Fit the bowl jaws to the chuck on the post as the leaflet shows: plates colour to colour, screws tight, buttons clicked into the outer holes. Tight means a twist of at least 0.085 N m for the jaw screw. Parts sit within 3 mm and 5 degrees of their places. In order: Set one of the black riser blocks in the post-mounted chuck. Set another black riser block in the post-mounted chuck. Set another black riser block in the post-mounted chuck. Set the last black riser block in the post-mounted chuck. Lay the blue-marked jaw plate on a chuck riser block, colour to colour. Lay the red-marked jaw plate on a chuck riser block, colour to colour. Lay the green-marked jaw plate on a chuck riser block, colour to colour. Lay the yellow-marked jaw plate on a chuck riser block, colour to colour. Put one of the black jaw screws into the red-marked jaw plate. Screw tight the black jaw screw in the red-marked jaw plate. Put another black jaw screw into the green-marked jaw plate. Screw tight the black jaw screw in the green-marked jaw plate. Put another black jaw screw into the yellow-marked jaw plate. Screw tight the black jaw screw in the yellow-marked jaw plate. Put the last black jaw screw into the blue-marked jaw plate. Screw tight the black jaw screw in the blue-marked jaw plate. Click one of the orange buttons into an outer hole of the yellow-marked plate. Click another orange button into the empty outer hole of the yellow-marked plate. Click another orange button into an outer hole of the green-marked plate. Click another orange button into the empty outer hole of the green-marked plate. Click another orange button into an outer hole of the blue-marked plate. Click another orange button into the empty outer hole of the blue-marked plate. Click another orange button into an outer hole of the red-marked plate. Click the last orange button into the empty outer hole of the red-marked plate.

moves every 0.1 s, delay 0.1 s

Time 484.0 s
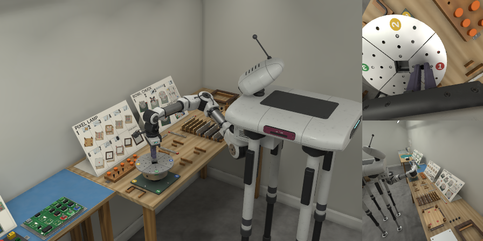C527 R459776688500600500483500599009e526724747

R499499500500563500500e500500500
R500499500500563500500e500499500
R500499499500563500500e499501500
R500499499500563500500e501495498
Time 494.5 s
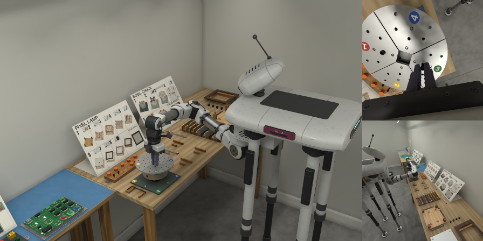C527 R463774665499600499568500427009e512734739

R500506500500525500500
R500502500500547499500
R500502500500559499500
R500502500500562499500
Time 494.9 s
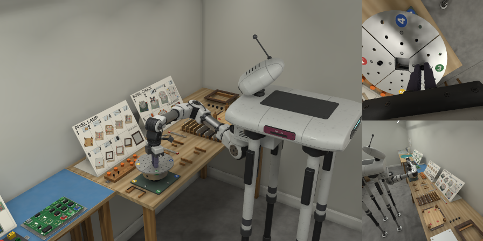C527 R463775665499600499531500405008e513730739

R500501500500563500500e508477497
R500501500499563500500
R500501500499563500500e503493499
R499501500499562499500e499501500
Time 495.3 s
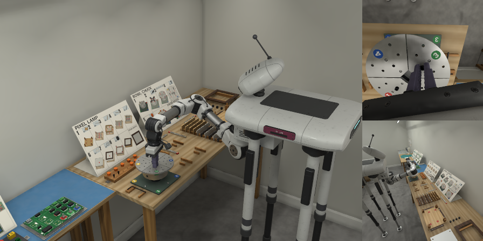C527 R463776666499600500446499416008e516722739

R499501499499562499500e498504500
R499501499500562500500e500500500
R499501499500562500500e499502500
R499501499500562500500e500499500
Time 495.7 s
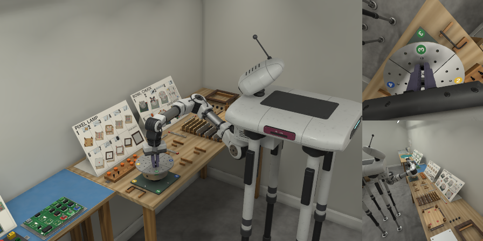C527 R463776666500600500402500478008e515723739

R499501499499562500500e499503501
R499501499499562500500e500501500
R499501499500562500500e499502500
R499501499500563500500e500500500
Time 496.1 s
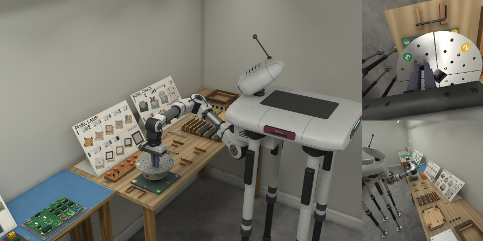C527 R463776666500600500428500569008e515723739

R498501499499563500500e499503501
R498501500499562500500e502496500
R498501500500562500500e500501501
R498501500500562500500e500498499
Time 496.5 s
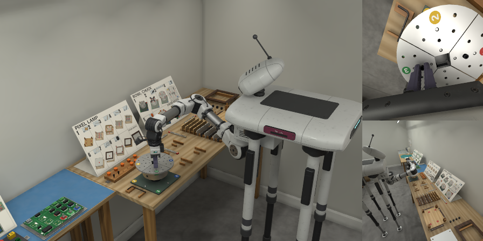C527 R463776665500600499508501600008e515723738

R498501500500562500500e498504500
R498501500500562500500e501498500
R498501500500563500500e499504501
R499501500500563500500
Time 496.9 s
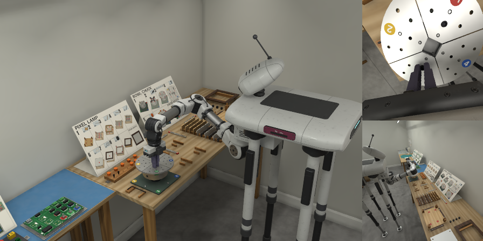C527 R463776665500600499582500557008e515723738

R499501500500562500500e504489498
R499500500500558500510
R499500501500538500509
hold
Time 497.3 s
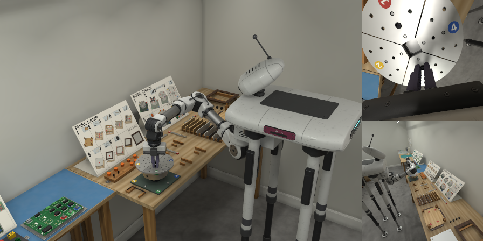C527 R463776665500600500597500477008e517717737

hold
hold
hold
R500500499
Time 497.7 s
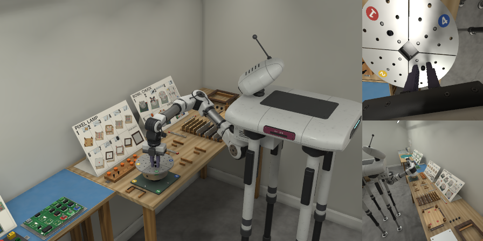C527 R463776665500600500596500472017e517717737

hold
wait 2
R500500500500476500500
R500499500500451500500
R500500500500438500500e492525506
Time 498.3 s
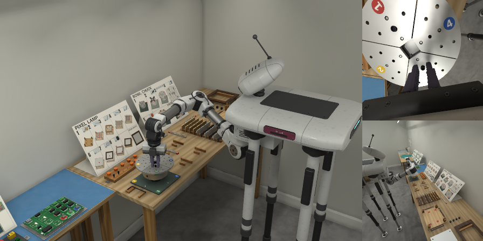C527 R463776665500600500600500494017e517718737

R500500500500437500500
R500501500500437500500
R500500500500437501500
R500500500500437501500e493522502
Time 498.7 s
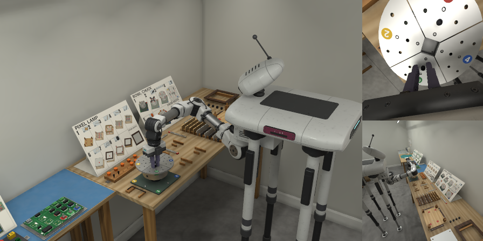C527 R463776665500600499559501581017e513730739

R500500500501437501500e494517501
R500501500501437500500e498504500
R500500500500437500500
R500500500500437500500e502495500
